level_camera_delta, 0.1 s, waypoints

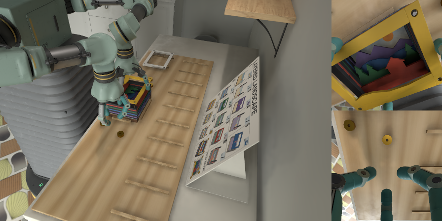R -159 539 578, 0 100 0, 69 0 -73, 36, tips 0 -26 146, 22 13 146, -22 13 146. L -129 570 770, 0 100 0, -28 0 -96, 139, tips 0 79 147, 68 -37 147, -68 -37 147. Base. Camera 1499, 2 66 75, 100 -3 0

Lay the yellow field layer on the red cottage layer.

R500500500500500500499t500499500i500500500m500500500 L499511501501500500486t500497501i480503504m520504504 B500500500
